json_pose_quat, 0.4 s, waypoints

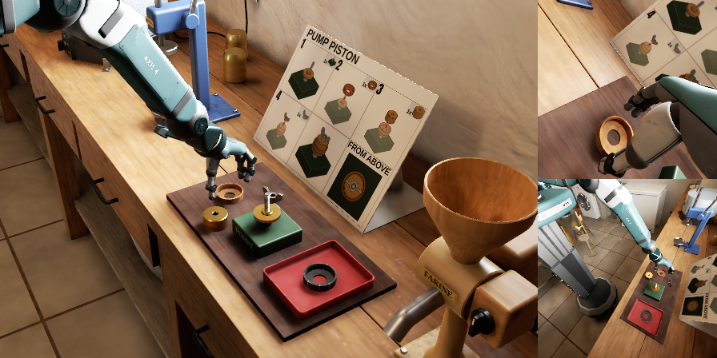R 715 153 44, -1 0 -100, 98 20 -1, 76, tips 15 1 125, 21 92 126, 4 91 125. Camera 134 -747 803, 50 65 -57, 80 -60 0
{"arm": {"position": [0.715, 0.153, 0.044], "rotation": [0.003, -0.631, -0.776, 0.003], "gripper": 0.076, "thumb": [0.015, 0.001, 0.125], "index": [0.021, 0.092, 0.126], "middle": [0.004, 0.091, 0.125]}}

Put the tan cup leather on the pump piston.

{"arm": {"position": [0.715, 0.153, 0.032], "rotation": [0.000, -0.631, -0.775, 0.002], "gripper": 0.063, "thumb": [0.015, 0.007, 0.125], "index": [0.021, 0.085, 0.126], "middle": [0.004, 0.083, 0.125]}}
